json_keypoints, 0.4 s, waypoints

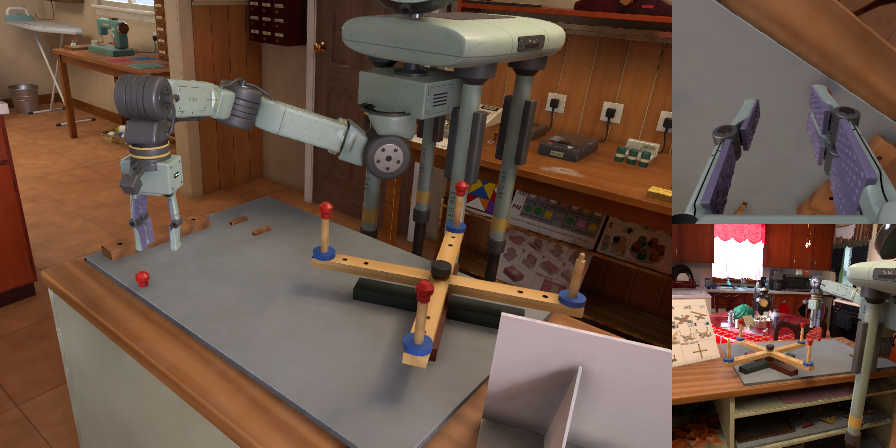R 810 -5 124, -1 0 -100, 59 -80 -1, 43. Base. Camera 1207 828 556, -64 -65 -41, -72 69 4
{"arm": {"points": [810.5, -5.4, 243.9, 791.1, 20.6, 124.1, 828.7, -30.3, 123.6]}, "base": [0.0, 0.0, 0.000]}

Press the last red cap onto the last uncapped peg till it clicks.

{"arm": {"points": [826.4, -57.3, 212.3, 807.9, -31.7, 92.3, 845.4, -82.6, 92.3]}, "base": [0.1, 0.0, 0.000]}
